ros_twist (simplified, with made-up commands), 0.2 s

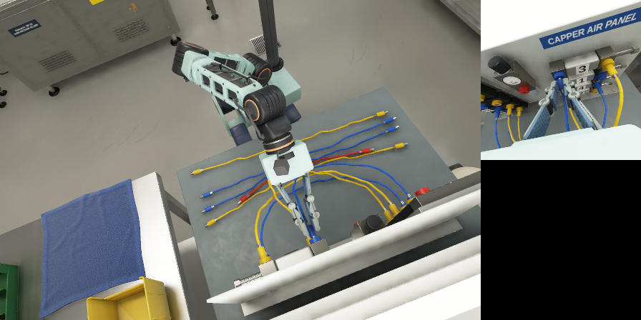R 668 -172 261, 76 -11 -64, -13 -99 1, 13. Camera 803 -270 934, -47 5 -88, 45 87 -19

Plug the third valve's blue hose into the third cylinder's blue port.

twist: {linear: {x: 0.024, y: -0.002, z: -0.002}, angular: {x: -0.01, y: -0.02, z: -0.02}}
gripper: {position: 0.000}
